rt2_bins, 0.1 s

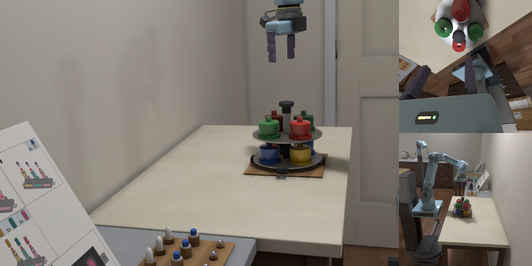R 450 -176 1157, 0 0 -100, -43 -90 0, 72. Base. Camera 265 1160 1287, 31 -92 -24, -95 -30 -6

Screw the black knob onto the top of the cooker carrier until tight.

0 128 128 128 128 128 128 0 128 128 128
